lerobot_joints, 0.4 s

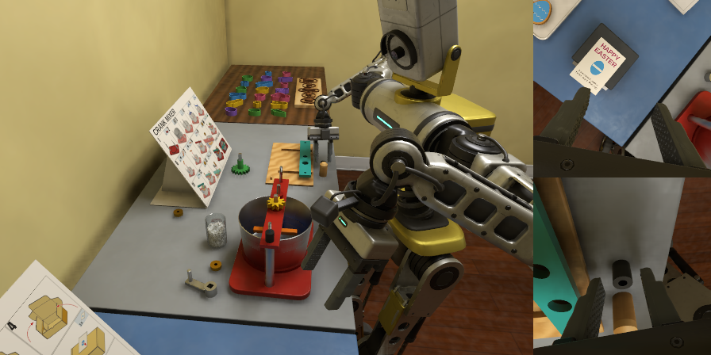R joints 79 137 -118 123 -79 60 -107, 83 -431 34, 5 35 -93, -99 15 0, 38. L joints 95 84 -68 114 91 -95 -140, 406 389 302, 38 -1 -93, 16 -99 7, 64. Torso joints 469. Base. Camera 567 745 705, -19 -84 -52, -98 22 0
{"right_j1.pos": 78.6, "right_j2.pos": 137.4, "right_j3.pos": -117.8, "right_j4.pos": 123.4, "right_j5.pos": -79.3, "right_j6.pos": 59.6, "right_j7.pos": -106.6, "right_grip.pos": 34, "left_j1.pos": 94.8, "left_j2.pos": 84.2, "left_j3.pos": -67.9, "left_j4.pos": 114.4, "left_j5.pos": 90.8, "left_j6.pos": -94.8, "left_j7.pos": -140.2, "left_grip.pos": 58, "t1.pos": 468.6, "forward.pos": 0.0, "left.pos": 0.0, "turn_left.pos": 0.0}

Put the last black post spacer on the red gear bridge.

{"right_j1.pos": 75.4, "right_j2.pos": 134.1, "right_j3.pos": -120.7, "right_j4.pos": 123.0, "right_j5.pos": -79.2, "right_j6.pos": 52.9, "right_j7.pos": -106.3, "right_grip.pos": 34, "left_j1.pos": 94.7, "left_j2.pos": 84.2, "left_j3.pos": -67.9, "left_j4.pos": 114.4, "left_j5.pos": 90.8, "left_j6.pos": -94.7, "left_j7.pos": -140.2, "left_grip.pos": 58, "t1.pos": 469.1, "forward.pos": 0.0, "left.pos": 0.0, "turn_left.pos": 0.0}
